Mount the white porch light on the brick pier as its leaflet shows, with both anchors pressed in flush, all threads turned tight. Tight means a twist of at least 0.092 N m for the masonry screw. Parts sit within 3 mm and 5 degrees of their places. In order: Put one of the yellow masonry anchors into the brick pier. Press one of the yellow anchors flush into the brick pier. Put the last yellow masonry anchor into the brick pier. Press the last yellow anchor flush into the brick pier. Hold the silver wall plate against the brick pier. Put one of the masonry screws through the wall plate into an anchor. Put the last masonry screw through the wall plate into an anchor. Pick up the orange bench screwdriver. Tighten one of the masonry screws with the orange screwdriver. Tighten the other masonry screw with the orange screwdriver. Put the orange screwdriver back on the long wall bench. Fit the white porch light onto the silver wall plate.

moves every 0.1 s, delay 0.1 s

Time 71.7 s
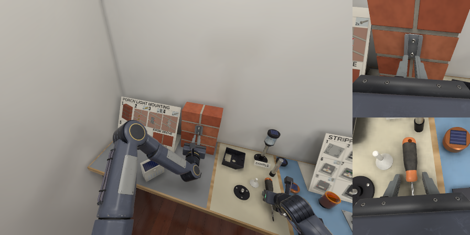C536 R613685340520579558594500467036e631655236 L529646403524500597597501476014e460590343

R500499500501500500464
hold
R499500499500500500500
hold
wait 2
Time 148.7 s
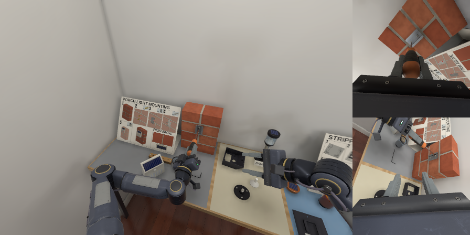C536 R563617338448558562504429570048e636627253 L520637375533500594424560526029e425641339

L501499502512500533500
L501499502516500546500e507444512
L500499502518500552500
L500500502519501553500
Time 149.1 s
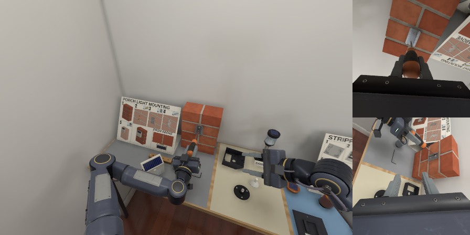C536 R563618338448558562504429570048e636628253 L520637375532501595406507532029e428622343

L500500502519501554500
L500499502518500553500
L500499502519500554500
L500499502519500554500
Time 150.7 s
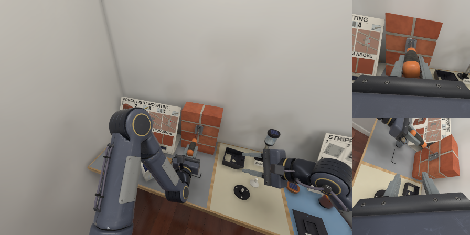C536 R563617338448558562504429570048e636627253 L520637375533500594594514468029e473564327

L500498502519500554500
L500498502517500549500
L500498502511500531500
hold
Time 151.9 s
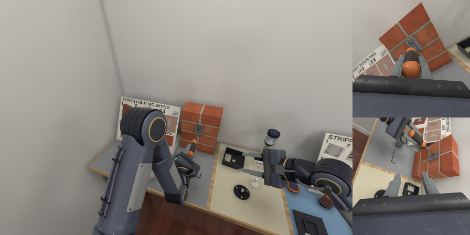C536 R563617338448558562504429570048e636627253 L519637373532500595582549471029e476562324

L499499500483500449500
L499498500483500448500
L499499499482500447500
L499499499482500448500
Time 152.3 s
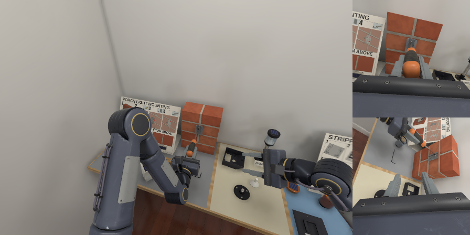C536 R563617338448558562504429570048e636627253 L519637374532500595590468470029e465568331

L499499499483500449500
L499500499483500448500e472523516
L499500499483501448500
L499499500483501449500
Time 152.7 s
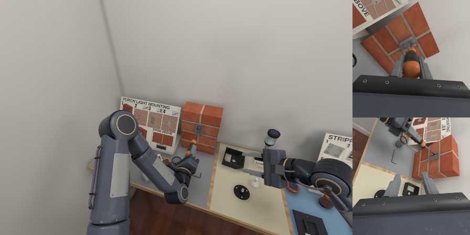C536 R563617338448558562504429570048e636627253 L519637373532500595539409487029e453577337

L499499499482500448500
L500499499482500447500
L500499499483500447500
L499499499483500449500e472542509
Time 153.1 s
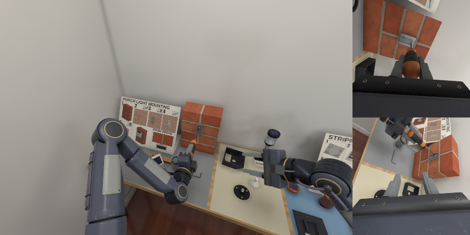C536 R563617338448558562504429570048e636627253 L519637373533500595461409514029e441590341

L499499499483500449500
L499499499483500448500
L500500499483500448500
L500500499482500447500
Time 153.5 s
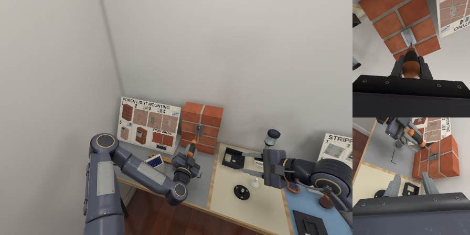C536 R563618338448558562504429570048e636627253 L519637373533501595410470531029e430612343

L499499499483500449500
L499499499482500448500
L500499499483500450500
L500499500488500462500
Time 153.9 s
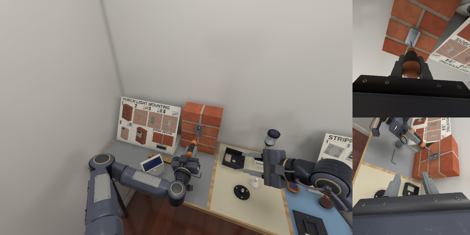C536 R563618338448558562504429570048e636627253 L519637373533501595418549528029e425638339

L500499502493500477500
L501499504496500488500
L502499505499500497500
L502499503502500505500
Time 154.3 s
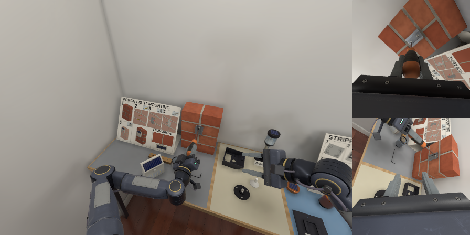C536 R563618338448558562504429570048e636627253 L520637375533501594430568524029e425645337

L501499502504500511500
L500500502506500515500
L500500502508500519500e500474507
L500499502512500533500
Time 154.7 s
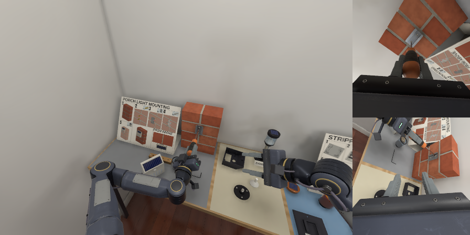C536 R563618338448558562504429570048e636627253 L520637375533500594418550528029e425638340

L501499502516500546500
L501499502518500551500
L500499502519501553500
L500499502518501553500
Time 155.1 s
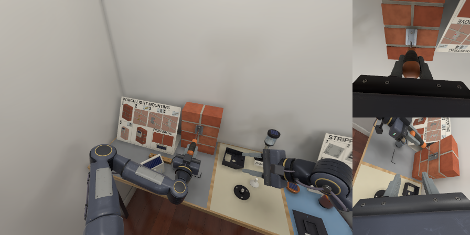C536 R563618338448558562504429570048e636627253 L520637376533500595408475532029e430614344

L500499502519500553500
L500500502519500554500
L500499502518500553500
L500499502518500553500
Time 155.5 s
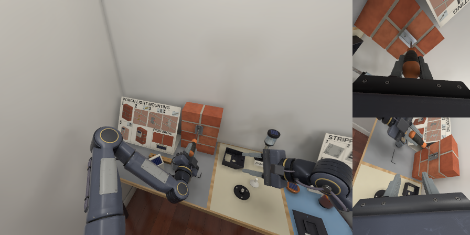C536 R563618338448558562504429570048e636627253 L520637376532500595456412515029e441593342

L499499502519500554500
L499499502519500555500
L499499502519500554500
L499499502518500553500
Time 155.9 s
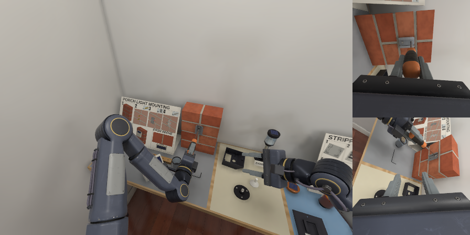C536 R563618338448558562504429570048e636627253 L520637376533500595533406488029e453578338

L499498502518500553500
L500498502518500553500
L500499502519500552500
L499499502519500554500
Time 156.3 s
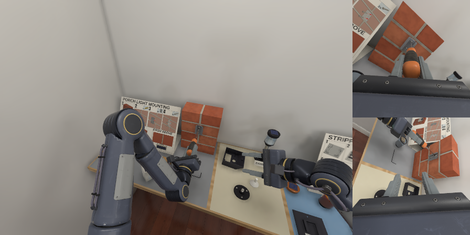C536 R563618338448558562504429570048e636627253 L520637376533500595588462470029e465569332

L499498502519500554500
L500498502518500553500e523487485
L500498502519500553500
L499499502519500554500
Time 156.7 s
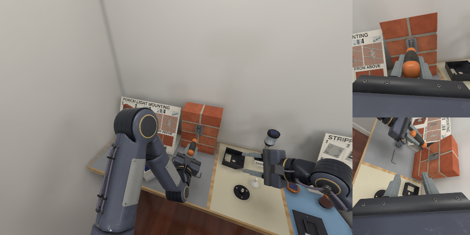C536 R563618338448558562504429570048e636627253 L520637376533500595585545471029e476563325

L500498502517500549500
L500498502511500532500
L499498502505500512500
L499499502
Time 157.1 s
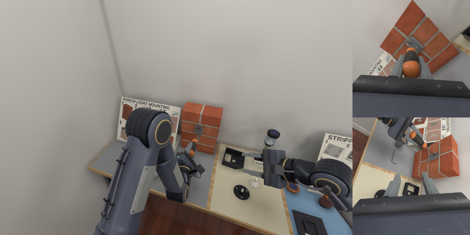C536 R563618338448558562504429570048e636627253 L520637376532500595554582481029e484561320

hold
L499498501500500499500
L498498498498500495500
L496498494496500487500
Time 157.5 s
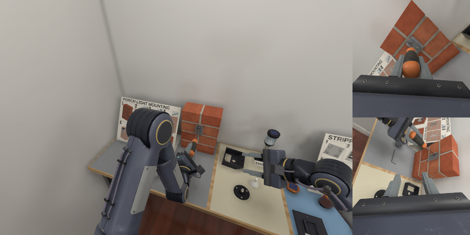C536 R563618338448558562504429570048e636627253 L520637375532500595557580480029e483561320

L496499494490500471500
L498499497485500456500
L499498499483500449500
L499498499483500447500
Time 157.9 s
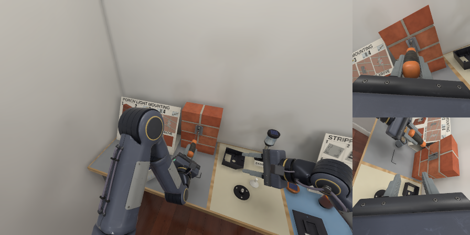C536 R563618338448558562504429570048e636627253 L519637374532500595590530469029e474563325

L498499499483500448500
L499499499483501449500e470516516
L499499499482501447500
L499499499482500447500
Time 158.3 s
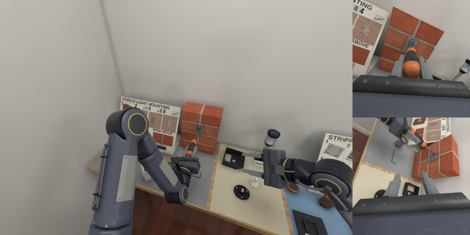C536 R563617338448558562504429570048e636627253 L519637374532500595582450472029e462569332

L499499499482500448500
L499499500483500448500
L500500499482500447500
L500500499482500448500
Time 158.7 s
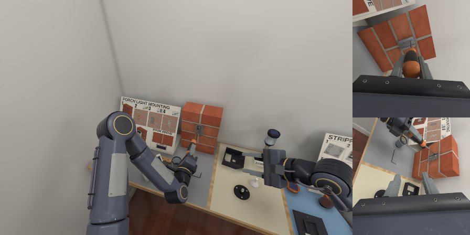C536 R563617338448558562504429570048e636627253 L519637374532501595520402494029e451579338

L499499499483500448500e472534512
L499499499483500448500
L499499499483500447500
L499499499483500447500
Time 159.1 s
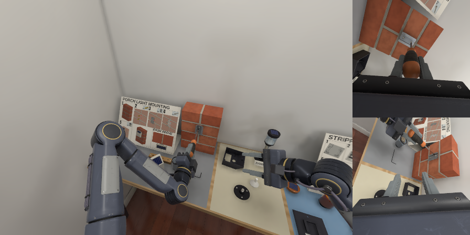C536 R563617338448558562504429570048e636627253 L519637374532501595444419520029e439594342

L499499500483500448500
L500499499483501449500
L500500499483501449500
L499500499482500448500
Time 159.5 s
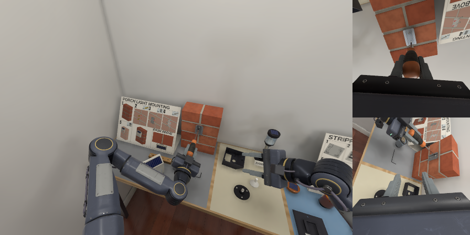C536 R563617338448558562504429570048e636627253 L519637374533500594406489533029e428616343

L499499499482500447500
L500499499483500450500
L500499500487500462500
L500499501492500476500
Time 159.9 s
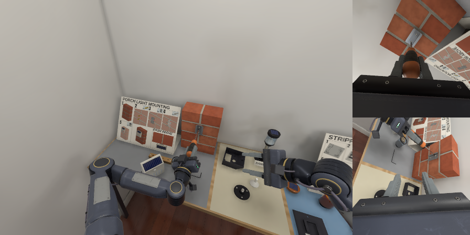C536 R563617338448558562504429570048e636627253 L519637374533501594424560526029e424640338

L501499504497500489500
L502499506
L502499504502500505500
L501499502504500511500
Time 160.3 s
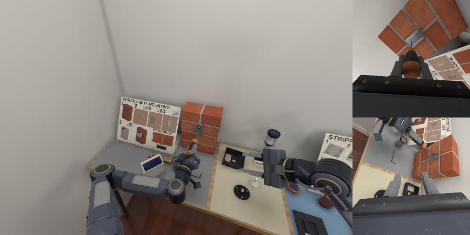C536 R563617338448558562504429570048e636627253 L520637376533501594429566524029e425643338

L501499502506500515500
L500500502508500520500
L500500502512500533500
L501499502516500546500
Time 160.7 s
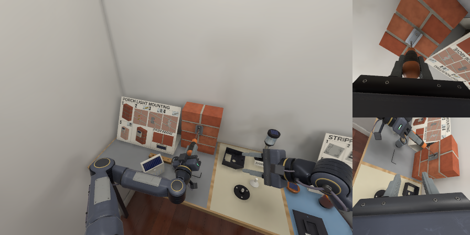C536 R563617338448558562504429570048e636627253 L520637376533500594412535531029e426632341

L501499502518500551500
L500500502519500553500
L500499502519501554500
L500499502518501554500
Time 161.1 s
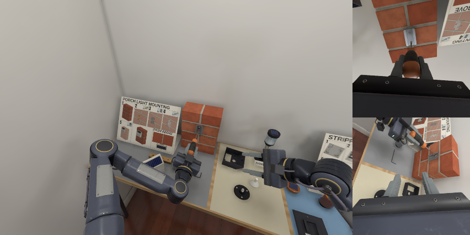C536 R563617338448558562504429570048e636627253 L520637376533500595416455529029e432607344

L500499502518500553500
L500500502519500553500
L500499502519500553500
L499499502518500553500
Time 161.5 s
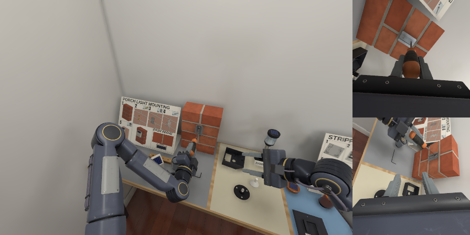C536 R563617338448558562504429570048e636627253 L520637376532500595475403508029e444588341

L499499502518500552500
L499499502518500553500
L499498502518500554500
L499498502519500554500
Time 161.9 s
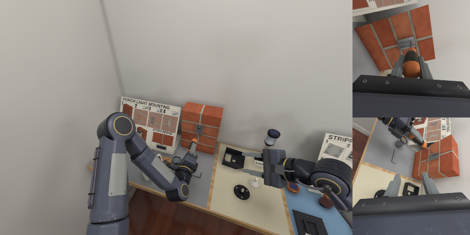C536 R563617338448558562504429570048e636627253 L520637376533500595550415483029e456575336

L499499502519500554500
L500499502519500554500
L500498502519500553500
L499498502518500553500
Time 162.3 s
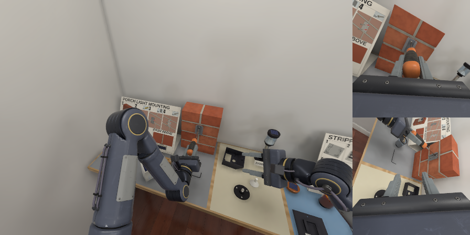C536 R563617338448558562504429570048e636627253 L520637376533500595593482468029e468567330

L499498502519500554500
L499499502519500554500
L500498502519500553500
L500498502517500550500
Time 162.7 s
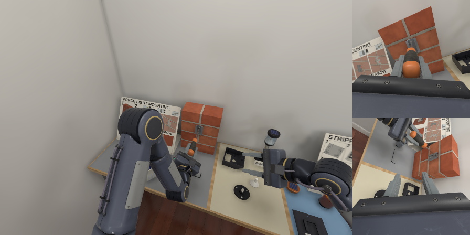C536 R563617338448558562504429570048e636627253 L520637376533500595574562474029e480561322

L499498502511500531500
hold
L499499502501501502500
Le497500502
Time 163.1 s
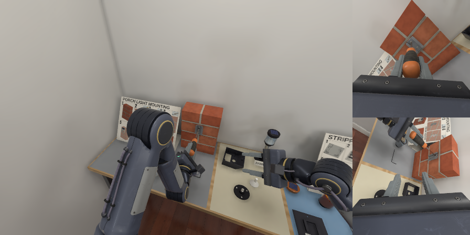C536 R563617338448558562504429570048e636627253 L520637376533500594554582481029e484560319

L500498502
hold
L500498501500500500500
L498498497499500495500
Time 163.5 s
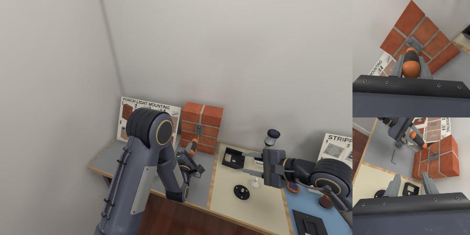C536 R563618338448558562504429570048e636627253 L520637376533500595554582481029e484560320

L497499494496500487500
L496499494490500471500
L497498497485500456500
L498498499483500449500
